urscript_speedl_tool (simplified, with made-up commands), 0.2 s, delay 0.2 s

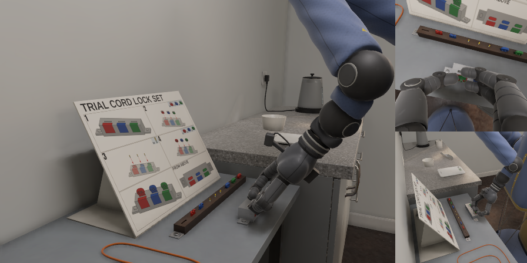R 132 299 717, -55 79 27, 33 -10 94, 7, tips 0 -17 159, 15 8 159, -15 17 160. Camera 334, 0 18 98, 100 -1 0

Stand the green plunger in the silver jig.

speedl(in_tool([0.008, 0.001, -0.012, 0.00, 0.00, 0.00]), a=5)
rq_move(255)
set_thumb([0.000, 0.000, 0.000])
set_index([0.000, 0.000, 0.000])
set_middle([0.000, 0.000, 0.000])
